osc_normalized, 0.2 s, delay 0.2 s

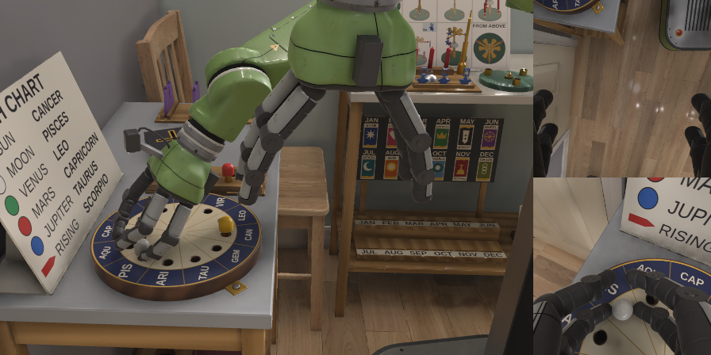R 662 90 55, 60 18 -78, 28 -96 0, 8, tips 18 -13 146, 18 11 146, -18 18 146, -18 -18 146. L 453 312 254, 5 -6 -100, -100 2 -6, 126, tips 18 74 147, 18 -74 147, -18 -74 147, -18 74 147. Camera 563 709 474, -12 -87 -47, -99 13 0

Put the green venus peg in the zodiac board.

[0.000, 0.000, 0.000, 0.000, 0.000, 0.000, 0.53, 0.000, 0.000, 0.000, 0.000, 0.000, 0.000, 0.000, 0.000, 0.000, 0.000, 0.000, 0.000, 0.000, 0.000, 0.000, 0.000, 0.000, 0.000, -1.00, 0.000, 0.000, 0.000, 0.000, 0.000, 0.000, 0.000, 0.000, 0.000, 0.000, 0.000, 0.000]
